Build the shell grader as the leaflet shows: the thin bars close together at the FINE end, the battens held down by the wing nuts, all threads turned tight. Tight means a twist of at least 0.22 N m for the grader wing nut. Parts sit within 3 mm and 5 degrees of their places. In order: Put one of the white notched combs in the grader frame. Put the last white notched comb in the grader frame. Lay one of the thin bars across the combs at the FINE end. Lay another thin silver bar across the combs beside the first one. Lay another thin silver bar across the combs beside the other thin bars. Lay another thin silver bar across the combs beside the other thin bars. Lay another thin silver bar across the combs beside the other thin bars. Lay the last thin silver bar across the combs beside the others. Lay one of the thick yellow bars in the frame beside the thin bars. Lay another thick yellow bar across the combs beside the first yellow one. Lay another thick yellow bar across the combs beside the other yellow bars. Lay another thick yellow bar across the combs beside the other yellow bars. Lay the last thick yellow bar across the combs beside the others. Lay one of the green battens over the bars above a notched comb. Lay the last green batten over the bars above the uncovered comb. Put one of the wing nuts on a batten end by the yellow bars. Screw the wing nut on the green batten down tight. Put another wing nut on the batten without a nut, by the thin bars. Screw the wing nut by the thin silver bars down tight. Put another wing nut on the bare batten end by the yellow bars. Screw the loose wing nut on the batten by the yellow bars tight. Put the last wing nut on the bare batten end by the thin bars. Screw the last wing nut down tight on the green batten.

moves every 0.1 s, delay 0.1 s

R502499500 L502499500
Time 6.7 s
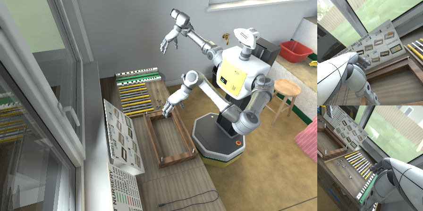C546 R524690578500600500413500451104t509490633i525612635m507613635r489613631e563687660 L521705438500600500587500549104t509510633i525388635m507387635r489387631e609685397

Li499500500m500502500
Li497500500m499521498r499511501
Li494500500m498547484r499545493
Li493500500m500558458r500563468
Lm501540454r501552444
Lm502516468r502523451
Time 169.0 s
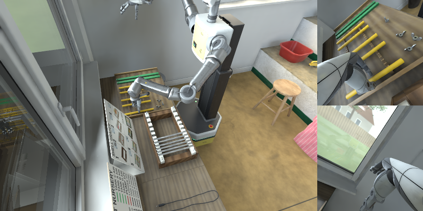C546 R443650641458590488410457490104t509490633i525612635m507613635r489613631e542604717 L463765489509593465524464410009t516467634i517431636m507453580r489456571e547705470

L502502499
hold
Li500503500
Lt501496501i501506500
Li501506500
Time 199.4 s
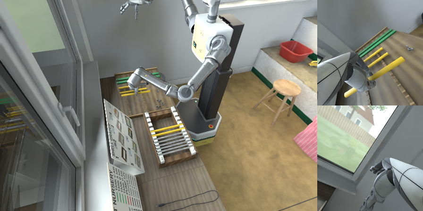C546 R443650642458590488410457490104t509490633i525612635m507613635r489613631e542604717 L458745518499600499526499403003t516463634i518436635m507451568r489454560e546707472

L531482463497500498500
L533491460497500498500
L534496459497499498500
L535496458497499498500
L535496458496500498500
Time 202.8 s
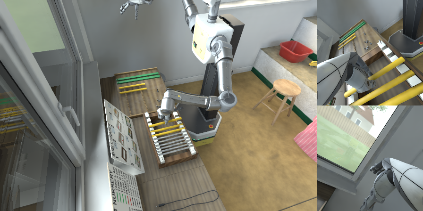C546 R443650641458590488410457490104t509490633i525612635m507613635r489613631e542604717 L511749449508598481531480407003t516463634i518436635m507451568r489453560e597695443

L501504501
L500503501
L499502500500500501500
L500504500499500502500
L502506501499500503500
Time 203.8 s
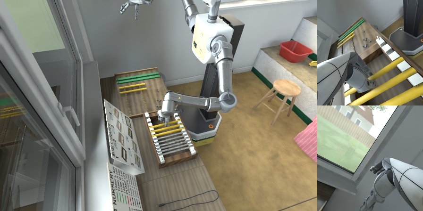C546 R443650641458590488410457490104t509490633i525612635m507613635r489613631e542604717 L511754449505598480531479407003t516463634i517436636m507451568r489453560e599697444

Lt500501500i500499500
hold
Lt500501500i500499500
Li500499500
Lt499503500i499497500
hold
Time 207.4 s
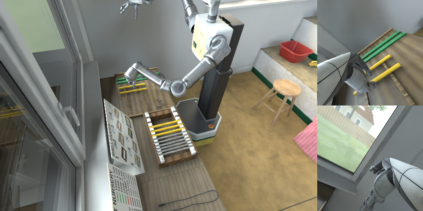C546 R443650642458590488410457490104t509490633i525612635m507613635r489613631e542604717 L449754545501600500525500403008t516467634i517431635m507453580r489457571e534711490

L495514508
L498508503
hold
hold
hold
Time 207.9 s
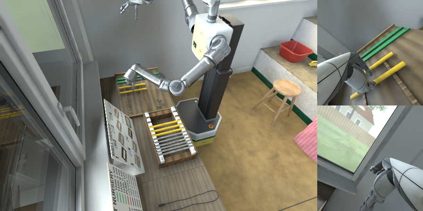C546 R443650642458590488410457490104t509490633i525612635m507613635r489613631e542604717 L447758547500600500525500403008t516467634i517431635m507453580r489457571e533712493

L501499500
L501499500
L502501499
L502506499
L502510499
L502511499
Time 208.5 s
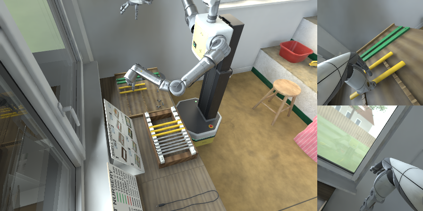C546 R443650642458590488410457490104t509490633i525612635m507613635r489613631e542604717 L447760547500600500526500403008t516467634i517431635m507453580r489457571e533713494

L502511499
L502510500
L502507500
hold
hold
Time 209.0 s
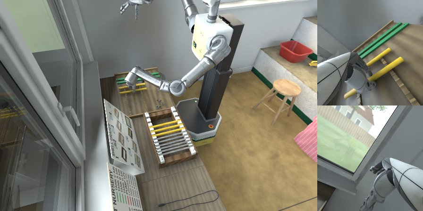C546 R443650642458590488410457490104t509490633i525612635m507613635r489613631e542604717 L448766547500600500526500403008t516467634i517431635m507453580r489457571e534715495

Lt500499500
Lt501496500i500504500
hold
Lt501496500i500504500
Lt500501500i500501500
Lt500496499i500504499m500500499r500500499
Lt500492497i501508497m500500497r500500497
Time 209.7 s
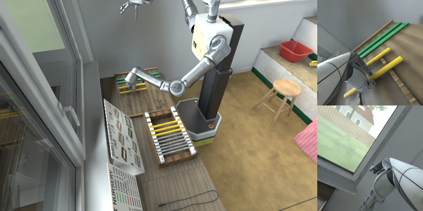C546 R443650642458590488410457490104t509490633i525612635m507613635r489613631e542604717 L448766547500600500526500403005t516464634i517434636m507453580r489457571e534715495

Lt501488496i502510496m500500496
Lt501489497r500500497
Lt501489497m500500497r500500497
Lt500490497m500500497r500500497
Lt501490497m500500497r500500497
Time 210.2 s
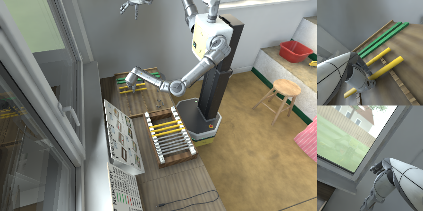C546 R443650642458590488410457490104t509490633i525612635m507613635r489613631e542604717 L448766547500600500526500403002t516462634i517435635m507453576r489457567e534715495

Lt501490497m500500497r500499497
Lt501490497m500500497r500499497
hold
Lt501490497m500500497r500499498
L502499499
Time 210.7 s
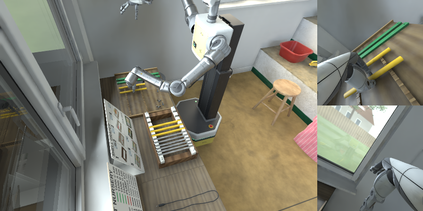C546 R443650642458590488410457490104t509490633i525612635m507613635r489613631e542604717 L448766547500600500526500403002t516462634i517435635m507453571r489455562e534715495

hold
Lt501490497m500499498r500499499
L501498499
hold
L501495499
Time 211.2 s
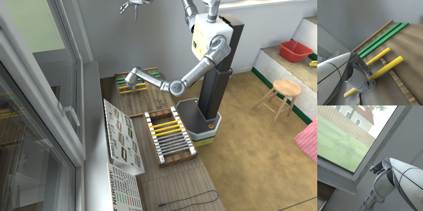C546 R443650642458590488410457490104t509490633i525612635m507613635r489613631e542604717 L448766546500600500526500403003t516462634i517435635m507452568r489454561e534715494

L501490500
L502483499
L504476496
L507467492
L510458488
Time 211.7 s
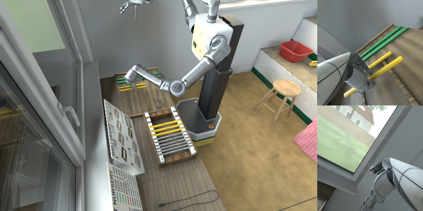C546 R443650642458590488410457490104t509490633i525612635m507613635r489613631e542604717 L449756545499600500526500403003t516462634i517435635m507452568r489454561e534712490

L515458481
L521464472499500499500
L527476464498500498500
L530487459498500498500
L532495457497499498500
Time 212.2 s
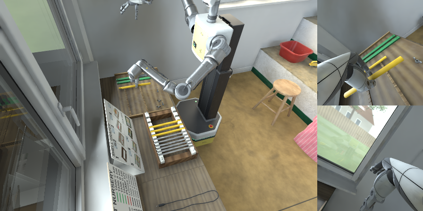C546 R443650642458590488410457490104t509490633i525612635m507613635r489613631e542604717 L460740529500600497526497403003t516462634i517435635m507452568r489454561e543707475

L533497456497499498500
L533497456497500498500
L533497457497500498500
L533497457497500498500
L533498457497500498500
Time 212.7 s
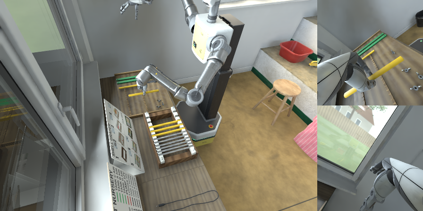C546 R443650641458590488410457490104t509490633i525612635m507613635r489613631e542604717 L476739506502600491527491404003t516462634i517435635m507452568r489454561e560705460

L532497456497499498500
L533497456497499498500
L533497457497500498500
L532497457497500498500
L532497457496500498500
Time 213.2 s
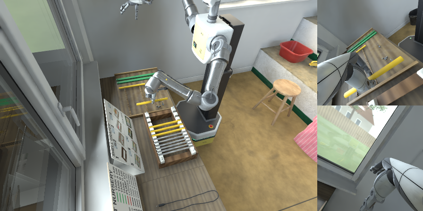C546 R443650641458590488410457490104t509490633i525612635m507613635r489613631e542604717 L492737482504599486527486405003t516462634i517435635m507452568r489454561e578699449

L533497457496499499500
L531500460497499499500
L528505464497500498500
L521512472
L514519481
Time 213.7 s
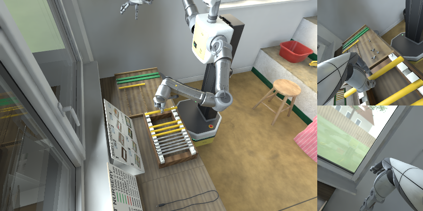C546 R443650641458590488410457490104t509490633i525612635m507613635r489613631e542604717 L505738463505598481527480406003t516462634i517435635m507452568r489454561e591694444

L509521490
L505517495499500500500
L503510498
L502504500
hold
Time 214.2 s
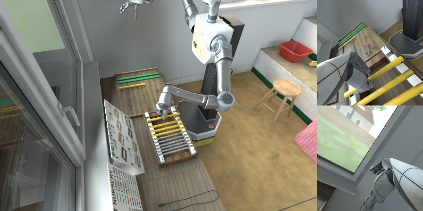C546 R443650641458590488410457490104t509490633i525612635m507613635r489613631e542604717 L508747458506598481527480406003t516462634i517435635m507452568r489454561e596696444

hold
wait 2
L500498501
L500498502
hold
hold
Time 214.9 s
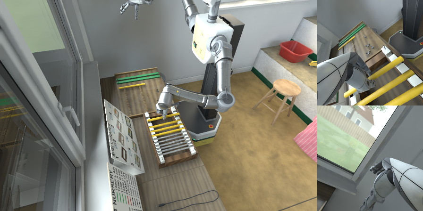C546 R443650641458590488410457490104t509490633i525612635m507613635r489613631e542604717 L508747459505598480527480406003t516462634i517435635m507452568r489454561e595696444

hold
L502502500500499499500
L502506500500498498500
L501507500
L501506500501499499500
L501505500
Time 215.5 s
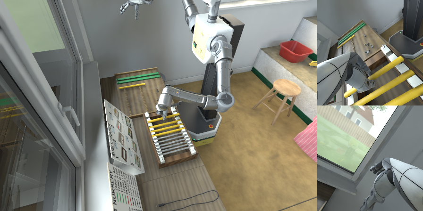C546 R443650641458590488410457490104t509490633i525612635m507613635r489613631e542604717 L508750458508598481529479406003t516462634i517435635m507452568r489454561e595697444

L501505501500500500500
L500503501
L499501500499500501500
L500503500499500503500
L501507501499500504500
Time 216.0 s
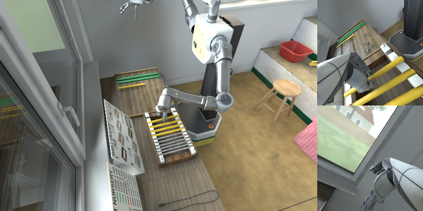C546 R443650641458590488410457490104t509490633i525612635m507613635r489613631e542604717 L508752458507598481529479407003t516462634i517435635m507452568r489454561e595698445

hold
hold
L501499500
hold
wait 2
Lt501495499i500505499
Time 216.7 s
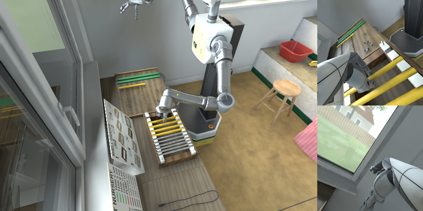C546 R443650641458590488410457490104t509490633i525612635m507613635r489613631e542604717 L508754458505598480530480407003t516462634i517435635m507452568r489454561e597699445

Lt500501500i500501500
Li500499500
Lt500501500
Li500499500
hold
L501496501
L500491502
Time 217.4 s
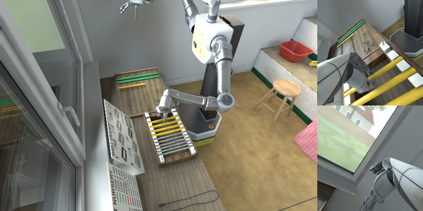C546 R443650641458590488410457490104t509490633i525612635m507613635r489613631e542604717 L508754458505598480530480407006t516464634i517433635m507452568r489454561e597699445

L500482503i500501500
L500473504
L498468507t500502500i499500500m500501505r500502505
L493465512t500503500r500501506
L485473523502500500500i500499500m500501508r500501506
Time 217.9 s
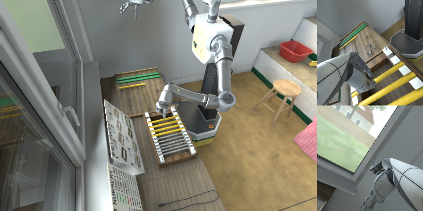C546 R443650641458590488410457490104t509490633i525612635m507613635r489613631e542604717 L507742461504598480530480407006t516465634i517433635m507452570r489455563e595693443

L477489535503501500500i500499500m500500505r500501506
L472500543503501501500m500499504
L470503545503500501500m500500502
L471503545503500501500m499500502r500500501
L471503545503501501500m499500502r500500501
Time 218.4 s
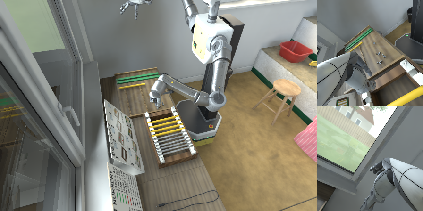C546 R443650641458590488410457490104t509490633i525612635m507613635r489613631e542604717 L495738479504599484529483406008t516467634i517432635m507453577r489457570e582698447

L471503546503501502500m500500502
L471503545503501502500m500500502
L471503545503501501500
L471503545503500501500
L471503545503500502500
